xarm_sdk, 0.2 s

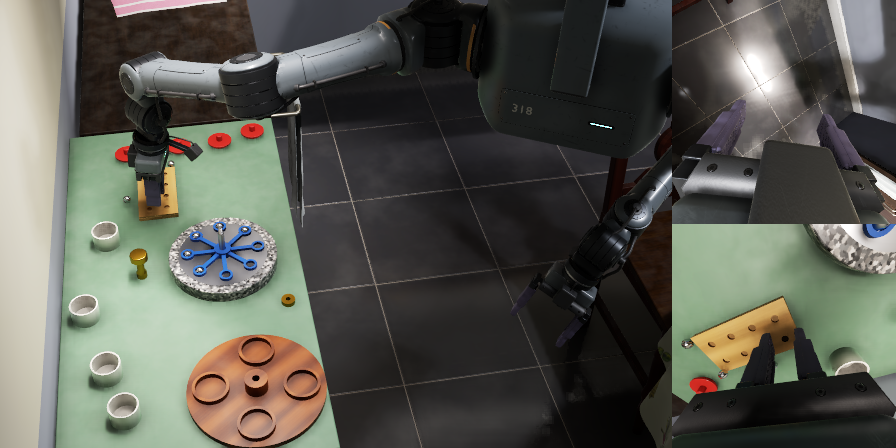R 199 -761 914, 2 -6 -100, 96 30 0, 27. L 162 34 789, 26 -38 -89, -15 -92 35, 94. Base. Camera 1464 86 2193, -69 -25 -68, -34 94 0
right.set_servo_cartesian([199.0, -761.4, 913.8, -180.0, 3.7, 107.2])
right.set_gripper_position(247)
left.set_servo_cartesian([161.7, 34.3, 788.8, 158.2, -17.6, -2.5])
left.set_gripper_position(850)
base.move(0.0, 0.0, 0.0)

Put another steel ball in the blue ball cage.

right.set_servo_cartesian([194.0, -807.2, 910.2, -180.1, 4.6, 112.0])
left.set_servo_cartesian([161.6, 34.3, 788.8, 158.2, -17.6, -2.5])
